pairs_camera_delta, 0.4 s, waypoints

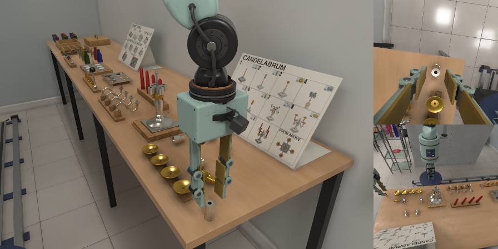R 54 154 631, 2 89 45, -87 24 -44, 46. Base. Camera 507, -2 -89 -45

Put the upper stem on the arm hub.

position x=+1 y=+34 z=+18 rotation rx=-0.1 ry=+0.0 rz=+0.0 | base forward=+0 left=+0 turn_left=+0.0
